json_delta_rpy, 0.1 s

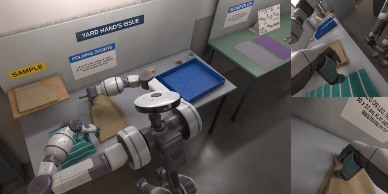R 856 165 847, 0 0 -100, 95 -31 0, 37, tips 21 29 154, 30 87 155, 6 87 155. L 469 318 894, 1 -1 -100, -7 100 -1, 49, tips 21 -23 153, 30 -93 155, 6 -93 155. Base. Camera -496 492 2328, 57 -38 -73, -53 -85 2

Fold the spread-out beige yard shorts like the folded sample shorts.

{"right": {"position": {"x": 0.5, "y": -0.4, "z": 4.1}, "index": {"index_x": -1.2, "index_y": -0.3, "index_z": -1.1}}, "left": {"grip": 0.42}}
